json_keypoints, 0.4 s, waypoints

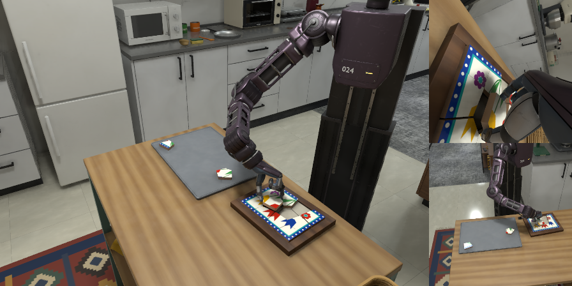R 451 -95 49, 37 31 -88, -64 77 0, 32, tips 12 9 104, 12 68 105, 6 38 53, -8 36 47, -18 35 43. Base. Camera 1174 198 683, -71 -49 -50, -56 83 -2
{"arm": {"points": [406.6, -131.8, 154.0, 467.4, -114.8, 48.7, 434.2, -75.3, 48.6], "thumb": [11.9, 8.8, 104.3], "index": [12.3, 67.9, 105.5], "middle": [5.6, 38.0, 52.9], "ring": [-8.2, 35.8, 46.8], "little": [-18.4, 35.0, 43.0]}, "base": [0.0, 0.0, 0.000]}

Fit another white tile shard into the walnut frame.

{"arm": {"points": [405.0, -132.2, 154.2, 461.2, -109.8, 48.9, 437.3, -81.3, 48.8], "thumb": [12.0, 18.9, 103.5], "index": [13.1, 57.6, 104.5], "middle": [5.6, 37.5, 53.6], "ring": [-8.3, 35.1, 47.4], "little": [-17.8, 34.3, 43.6]}, "base": [0.5, 0.1, 0.001]}
